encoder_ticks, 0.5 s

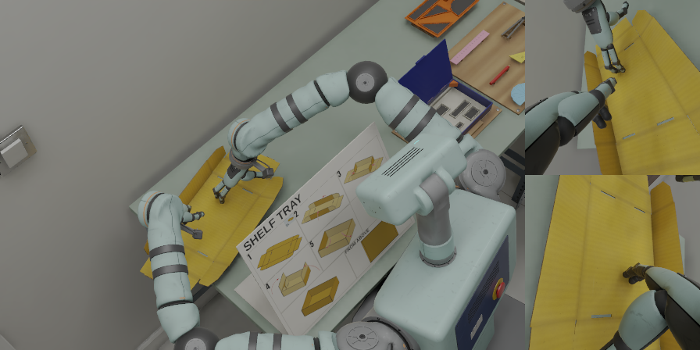R joints 126 36 -115 77 137 -61 17, 584 -42 878, -19 -36 -91, 57 71 -41, 81, tips 13 -31 89, 18 110 90, 3 111 90. L joints 92 58 -56 83 121 -94 7, 613 176 947, -1 24 -97, -44 87 22, 0, tips 54 -80 67, 19 -67 88, 4 -70 94. Torso joints 149. Base. Camera -54 661 2340, 36 -43 -83, -82 -57 -6
3483,2454,734,2923,3606,1358,2246,81,13,-31,89,18,110,90,3,111,90,3093,2708,1412,2987,3423,982,2125,0,54,-80,67,19,-67,88,4,-70,94,149,0,0,2048

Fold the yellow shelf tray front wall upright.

3474,2439,731,2901,3623,1333,2245,81,13,-32,89,18,110,90,0,115,90,3058,2835,1417,3241,3580,898,2098,0,54,-80,67,19,-67,88,4,-70,94,149,0,0,2048
